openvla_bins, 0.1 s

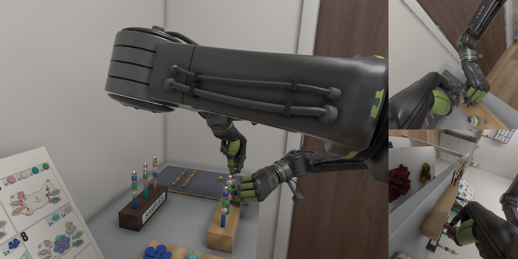R 113 194 700, -90 28 34, -29 19 -94, 0, tips 15 35 124, 16 55 126, 7 45 62, -10 43 56, -22 41 51. L 113 112 685, -4 98 21, -60 15 -78, 2, tips 17 -38 124, 25 -56 126, 6 -53 124, -10 -41 57, -21 -40 52. Base. Camera 404, 3 -98 -21

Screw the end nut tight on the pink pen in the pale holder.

128 128 128 128 128 128 1 128 128 128 128 128 128 128 128 128 128 128 128 128 128 128 128 128 128 128 135 129 0 128 128 128 128 128 128 128 128 128 128 128 128 128 128 128 128 128 128
